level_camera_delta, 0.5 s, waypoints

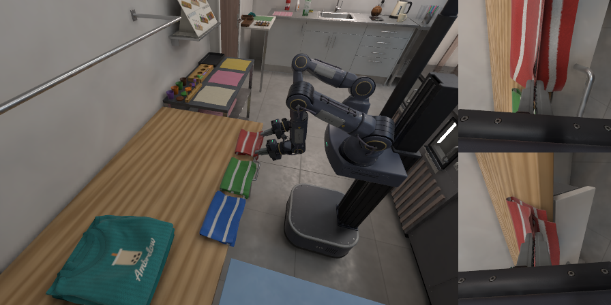R 205 807 996, -89 46 2, 45 88 -14, 3. L 158 807 837, -84 47 25, 45 88 -14, 3. Base. Camera 1650, 0 69 72, 100 0 0

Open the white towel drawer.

R500497500500500500515 L500496500500500500515
